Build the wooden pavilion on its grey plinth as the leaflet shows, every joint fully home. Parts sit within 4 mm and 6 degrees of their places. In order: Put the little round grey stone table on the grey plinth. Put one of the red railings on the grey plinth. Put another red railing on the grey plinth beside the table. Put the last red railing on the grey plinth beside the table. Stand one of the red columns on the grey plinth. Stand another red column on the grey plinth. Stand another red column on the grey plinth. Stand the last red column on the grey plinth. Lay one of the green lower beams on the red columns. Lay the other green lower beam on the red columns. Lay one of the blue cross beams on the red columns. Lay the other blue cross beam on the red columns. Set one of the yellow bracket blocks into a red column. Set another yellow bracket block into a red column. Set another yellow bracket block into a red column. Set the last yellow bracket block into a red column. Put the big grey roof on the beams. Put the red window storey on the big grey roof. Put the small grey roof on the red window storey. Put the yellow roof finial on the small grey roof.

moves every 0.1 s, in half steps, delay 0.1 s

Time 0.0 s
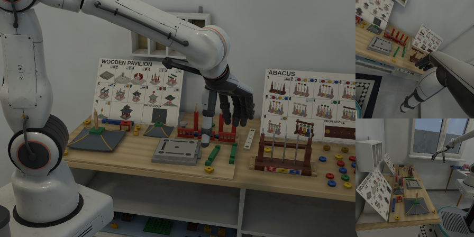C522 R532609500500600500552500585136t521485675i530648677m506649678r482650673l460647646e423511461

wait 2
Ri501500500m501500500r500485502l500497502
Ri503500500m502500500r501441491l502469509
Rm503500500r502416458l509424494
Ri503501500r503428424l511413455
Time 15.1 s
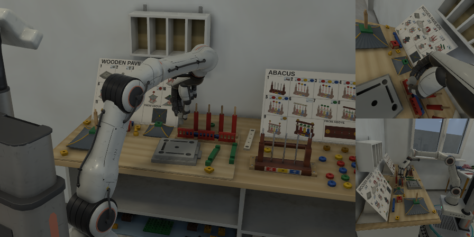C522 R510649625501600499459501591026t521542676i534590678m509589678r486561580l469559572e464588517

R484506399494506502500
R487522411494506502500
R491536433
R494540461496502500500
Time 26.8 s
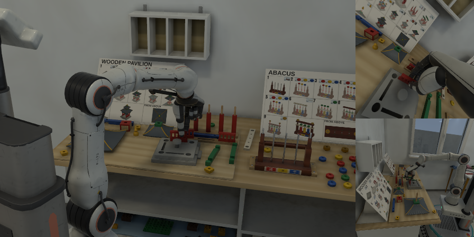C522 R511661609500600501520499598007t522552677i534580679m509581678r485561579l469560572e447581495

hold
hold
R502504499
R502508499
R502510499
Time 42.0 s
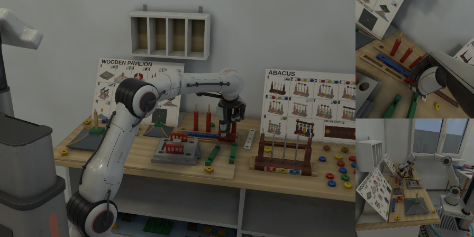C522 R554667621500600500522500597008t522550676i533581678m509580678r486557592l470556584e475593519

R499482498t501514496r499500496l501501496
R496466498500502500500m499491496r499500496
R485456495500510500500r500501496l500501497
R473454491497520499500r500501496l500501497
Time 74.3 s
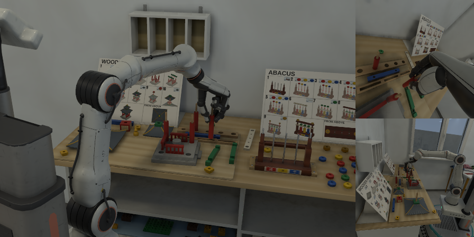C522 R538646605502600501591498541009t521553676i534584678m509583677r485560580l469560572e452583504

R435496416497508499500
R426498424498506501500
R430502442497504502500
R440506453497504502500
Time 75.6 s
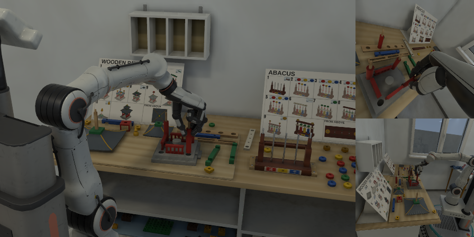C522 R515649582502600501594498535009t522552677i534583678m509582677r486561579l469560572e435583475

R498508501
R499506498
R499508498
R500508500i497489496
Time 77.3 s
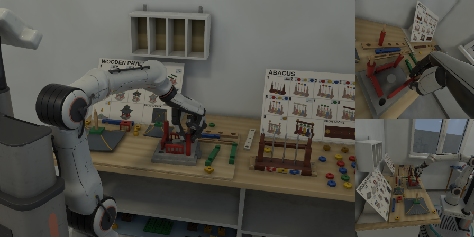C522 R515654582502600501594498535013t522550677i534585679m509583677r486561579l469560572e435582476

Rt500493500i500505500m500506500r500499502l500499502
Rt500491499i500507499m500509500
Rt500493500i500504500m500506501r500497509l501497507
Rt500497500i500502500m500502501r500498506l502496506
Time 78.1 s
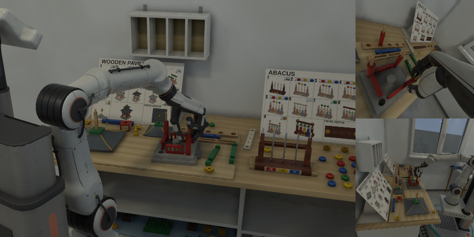C522 R515653582502600501594497535029t521541677i533592678m509592678r486558588l469555582e435583476

R500432507r500500503
R505438523r500500503
R509452544498502501500t500499500i500501500m500501500r500500503
R513466570r500499502
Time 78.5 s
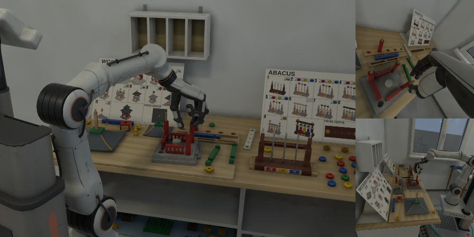C522 R515640584503600501594497535029t521541677i533592678m509592678r486558592l470555585e436582477

R516478589
R518486600
R518490604501502502500
R519492601
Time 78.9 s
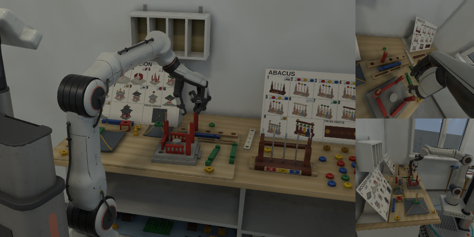C522 R518634599502600500594498534031t521540677i533593678m509592678r486557594l470555585e445581494

R520492599
R518492600503500501500
R518492600501502502500
R519496597
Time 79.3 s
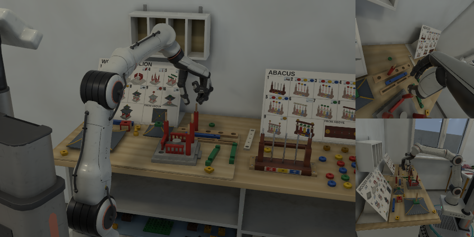C522 R523632624501600499594500533031t521540677i533593678m509592678r486557594l470555585e453586516

R518504588
R514516567
R510524546
R505526523
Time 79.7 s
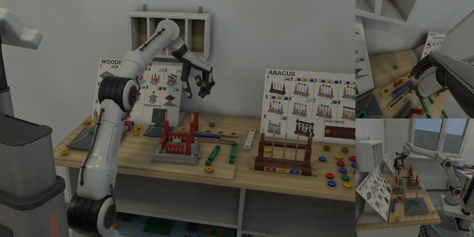C522 R526633643500600498595501532031t521540677i533593678m509592678r486557594l470555585e460596536

R501520509503502501500
hold
R501500497502500499500
hold
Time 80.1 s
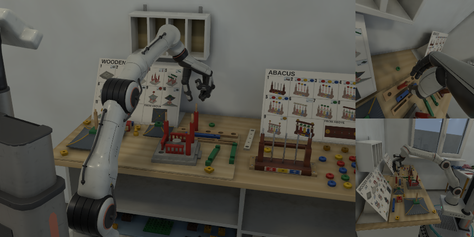C522 R527638647500600499595501531031t521540677i533593678m509592678r486557594l470555585e461598539

hold
R501506497
R502516499
R502532499
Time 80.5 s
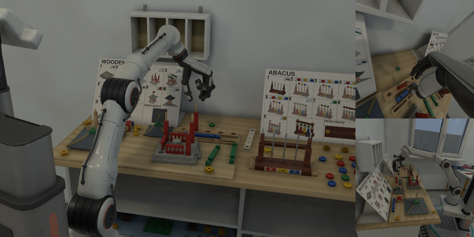C522 R527638646500600499595500532031t521540677i533593678m509593678r486557594l470555585e461597538

R501544497
R501556497
R499560498
R499556498
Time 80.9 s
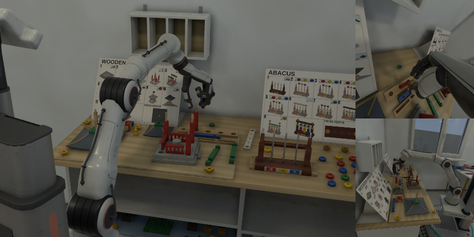C522 R527648646500600499595500532031t521540677i533593678m509592678r486557594l470555585e460596536

R501538497t500504500i500496500m500497500
R501520497t500506500i500494500m500494500
R501508497
Rt500505500i500494500m500494500
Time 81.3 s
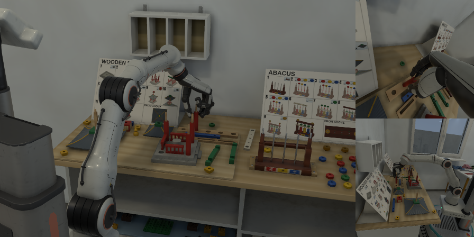C522 R527657646500600499595500532025t521543677i533590678m509590678r486557594l470555585e460596535

R499500498t500505500i500494500m500494500
Rt500505500i500494500m500494500
Rt500505500i500494500m500494500
Rt500500499i500499499m500498499
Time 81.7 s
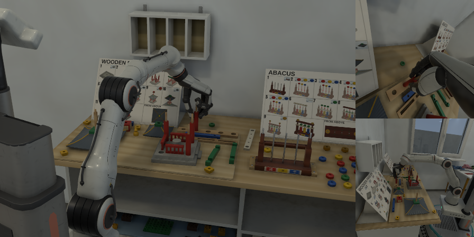C522 R527658646500600499595500532013t521548677i534583679m509582678r486557594l470555585e460596535

Rt501507498i499496498m500497498r500500499l500500499
Rt501513496i499494497m500496497r500500496l500500496
Rt502518495i499492498m499494497l501500496
Rr500500496l501501496
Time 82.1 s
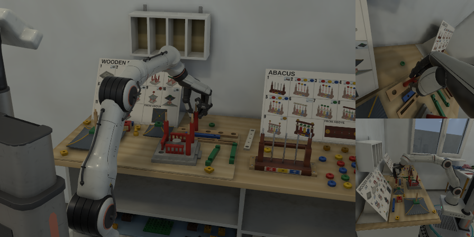C522 R527658646500600499595500531012t521548677i534582678m509581678r486557593l470555584e460596535

Rt502515495i498491497r500500496l501501496
R501494497r500500496
R501482497r500501496l501501497
R498466494r500501496l500501497
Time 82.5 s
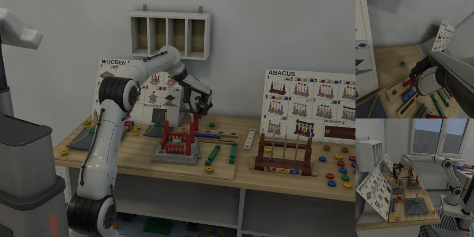C522 R527657646500600499595500532009t521551676i534582678m508580677r486557587l470556578e460596535

R491452482500504500500
R480446465500508500500i498490497r500501496l500501497
R464444442500512500500
R453450426500516500500
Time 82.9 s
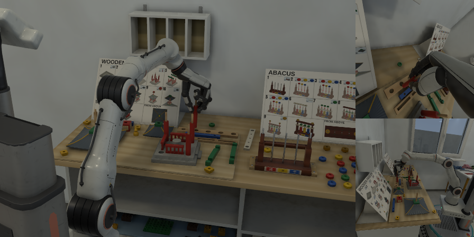C522 R526650644500600499596500530009t521551676i534582678m508580677r486558583l470558575e458593532

R448450414498520501500r499502498l500501498
R448456410497520502500
R448462410497520502500
R446464411497522502500r499502499
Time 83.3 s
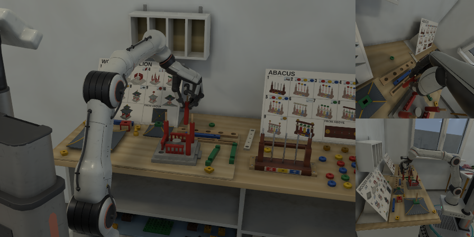C522 R514639626500600501599500516009t521551676i535582679m508580677r486559580l469559572e451586518

R445468409497522502500
R443474406497522502500
R443488406495522503500
R446504411495520503500
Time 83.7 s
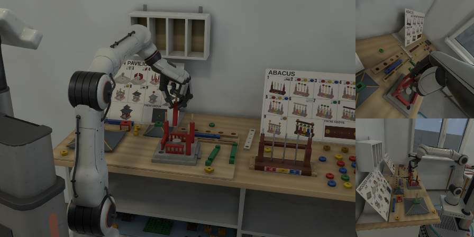C522 R503632606500600501600500500009t521551676i535582679m508580677r485561579l469559572e445582501

R455526424495518503500
R463544438495514503500
R476558458495510503500i497489496
R487560475497506502500
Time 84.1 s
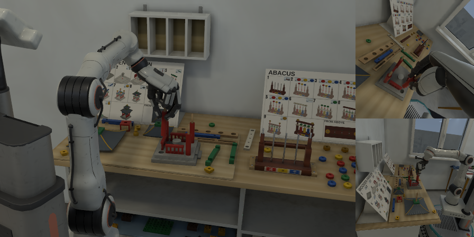C522 R492637590500600501599501486009t521551676i535582679m508580677r485561579l469559572e442581488

R494554487
R498534494
R499516498
hold
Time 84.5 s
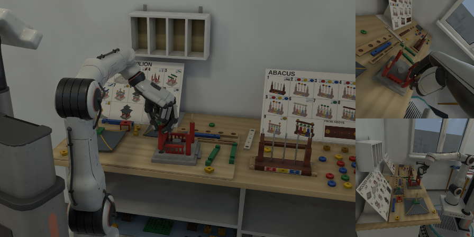C522 R490647587499600500599501484009t521551676i534582678m508580677r485561579l469559572e442581486

hold
R502498499
hold
hold
R497502499503500493500
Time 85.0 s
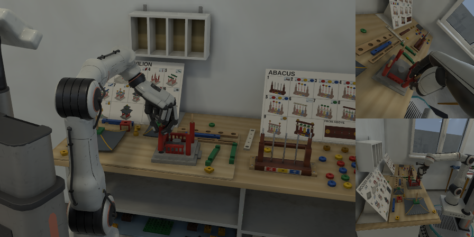C522 R490648587499600499599501484009t521551676i534582678m508580677r485561579l469559572e442581486

R496504498504500488500t504514496
R496504498504500491500
R499504498501500497500
hold
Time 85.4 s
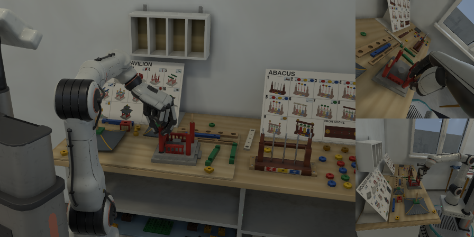C522 R490649587505600502599496484009t521551676i534582678m508580677r485561579l469559572e442581484

hold
hold
R499502498i497488496m501496499
hold
R499504498
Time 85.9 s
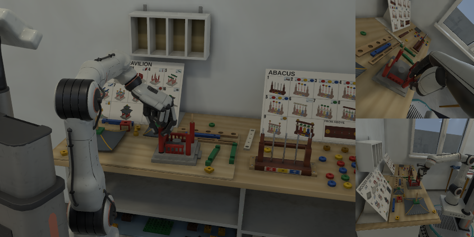C522 R490650587504600501599496484009t521551676i534582679m509580677r485561579l469559572e442581484

R502504499
R502508499
R502508499
hold
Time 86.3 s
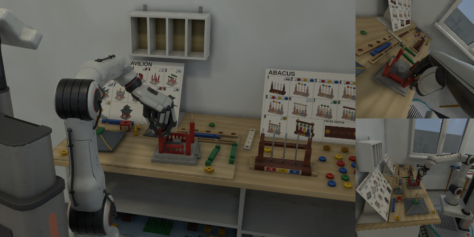C522 R490651587504600501599496484009t521551676i534582679m509580678r485561579l469559572e442581484

R499500498
hold
hold
R501504497
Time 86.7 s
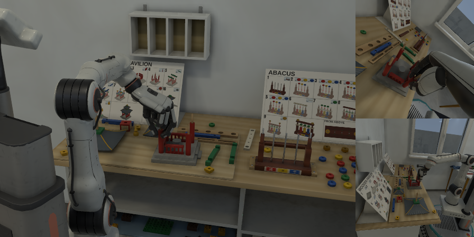C522 R490652586505600501599496484009t521551676i534582679m509580678r485561579l469559572e442581484

R501510497
R501510497
R502508499t502511497i498491497m500497499
R502506499t501504499i499497499m500499500
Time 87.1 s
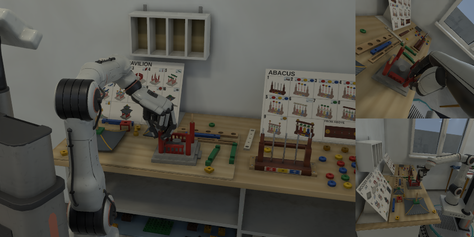C522 R490653586505600501599496484009t521551676i534582679m509580678r485561579l469559572e442581484

Rt500499500i500501500m500501500l500500501
R499502498t500499500i500501500l500500501
Rt500498500i500502500m500502500l501500500
Rt500498500i500502500m500503500l501500500
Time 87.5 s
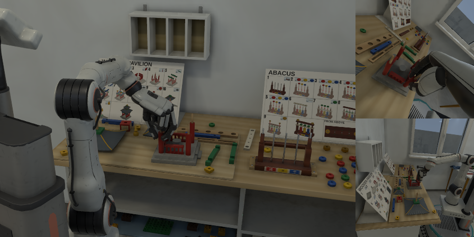C522 R490654586504600501599496484012t521549677i534584679m509581678r485561579l468559572e442581484

Rt500495500i499506500m500508500r500499502l501499501
Rt500492500i499508499m500510500r500500505l500500504
Rt500495500i500506499r500499506l500499505
Ri500502499r501495507l502496506
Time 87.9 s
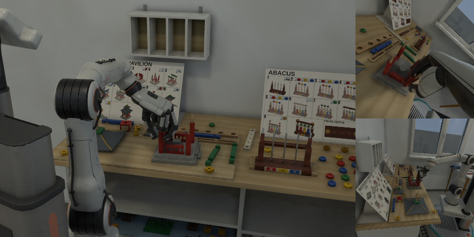C522 R490655586504600501599496484027t521542677i533591678m509590678r485560583l468559575e442581484

R502490499r501496506l501497507
R502476499r500499506
R502454499r500501505l500501504
R502430499r500500503l501500502
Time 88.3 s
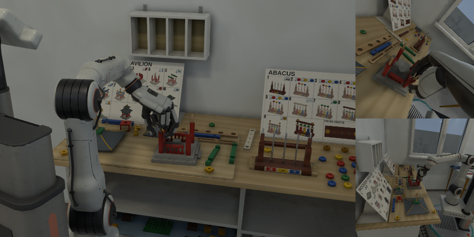C522 R490651586504600501599496484029t521541677i533592678m509592678r486557591l469556582e442581484

R507414500r500500502l501500502
R519418500500502500500r500500501
R539436502498504501500t500498500i500502500m500502500
R560456505498508501500
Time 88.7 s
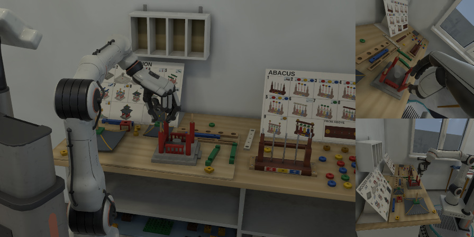C522 R492636586505600501599496483029t521541677i533592678m509592678r486557593l470556585e442581484

R577484506499510503500t500498500
R594510507499510503500
R599530506498510501500
R600542505500512500500
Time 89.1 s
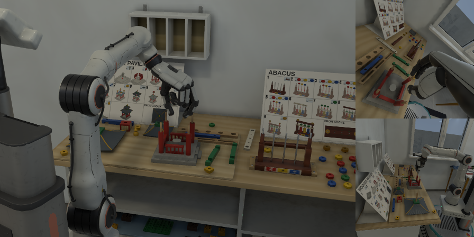C522 R510632588502600500597498476033t521539677i533593678m509594678r486557594l470556585e443581492

R593550505502512499500
R590560505502512499500
R581570505500510500500
R570578506500508500500
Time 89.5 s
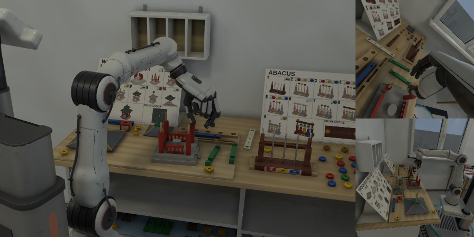C522 R527642589500600500595500469033t521539677i533593678m509594678r486557594l470556585e449582503

R552578503501506497500
R536576501502504496500
R516560499
R506542498502502499500
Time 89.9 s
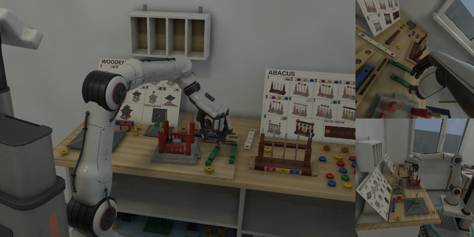C522 R539659590499600499594501465033t521539677i533594678m509594678r486557594l470556585e455584510

R502526499
hold
R499502498
hold
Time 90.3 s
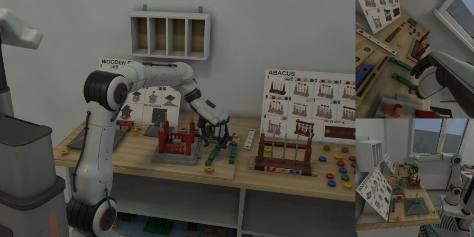C522 R540665590499600500593501464033t521539677i533594678m509594678r486557594l470556585e455585511

hold
R499506498
R499514498
R501526497
R501532497
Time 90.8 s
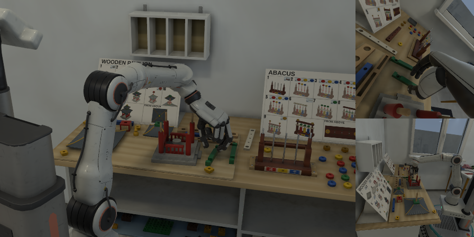C522 R540668590499600500593501464033t521539677i533594678m509594678r486557594l470556585e455585511

R499534498
R500528500t500503500i500499500m500497500
R500518500t500506500i500496500m500495500
R499508498m500495500
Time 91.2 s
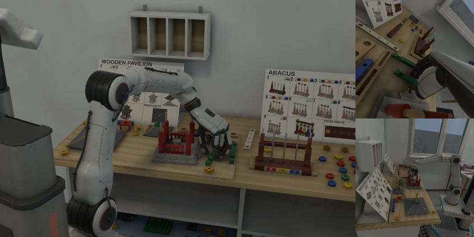C522 R540675590499600500593501464031t521541677i533593678m509593678r486557594l470556585e456585512

Rt500505500i500496500m500495500
Rt500504500i500496500m500495500
Rt500504500i500496500m500495500
Rt500504500i500496500m500495500
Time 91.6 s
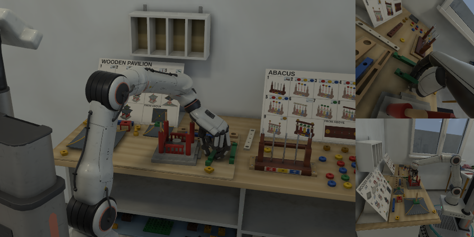C522 R540675590499600500593501464020t521546677i533588678m509587678r486557594l470556585e456585513

Rt500505500i500496500m500498500
Rt500500499i500496501m500500499
Rt500502499i500501500m500498499
Rt501509498i499498499m499494498r500500499l500500498
